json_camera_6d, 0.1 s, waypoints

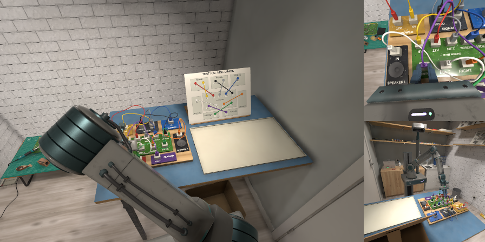R -265 137 861, -11 22 97, 98 -13 14, 16. Base. Head -16 43. Camera 1551, 0 -73 -68
{"arm": {"position": [-0.265, 0.137, 0.861], "rotation": [-0.158, -0.966, 0.203, 0.981, -0.131, 0.140], "gripper": 0.016}, "base": [0.000, 0.000, 0.000], "head": [-0.281, 0.747]}

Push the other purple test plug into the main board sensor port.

{"arm": {"position": [-0.265, 0.137, 0.861], "rotation": [-0.168, -0.965, 0.201, 0.981, -0.143, 0.132], "gripper": 0.027}, "base": [0.000, 0.000, 0.000], "head": [-0.277, 0.748]}
